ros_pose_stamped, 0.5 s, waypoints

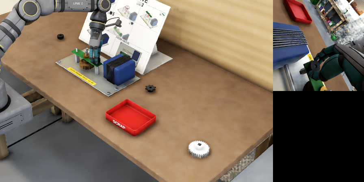R 511 -57 82, 1 -1 -100, -86 -51 0, 26, tips 12 19 104, 20 58 105, 6 58 105. Base. Camera -460 -1306 1058, 56 58 -58, 73 -68 2
pose: {position: {x: 0.5113, y: -0.0568, z: 0.0823}, orientation: {x: 0.868, y: -0.497, z: 0.004, w: 0.002}}
gripper: {position: 0.0264}
thumb: {thumb_x: 0.0123, thumb_y: 0.0193, thumb_z: 0.1042}
index: {index_x: 0.0202, index_y: 0.0584, index_z: 0.1052}
middle: {middle_x: 0.0058, middle_y: 0.0581, middle_z: 0.1052}
base: {forward: 0.0000, left: 0.0000, turn_left: 0.000}

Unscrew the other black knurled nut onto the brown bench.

pose: {position: {x: 0.5103, y: -0.0566, z: 0.0807}, orientation: {x: 0.934, y: -0.358, z: -0.001, w: -0.002}}
gripper: {position: 0.0086}
thumb: {thumb_x: 0.0139, thumb_y: 0.0335, thumb_z: 0.1004}
index: {index_x: 0.0195, index_y: 0.0518, index_z: 0.1035}
middle: {middle_x: 0.0053, middle_y: 0.0504, middle_z: 0.1024}
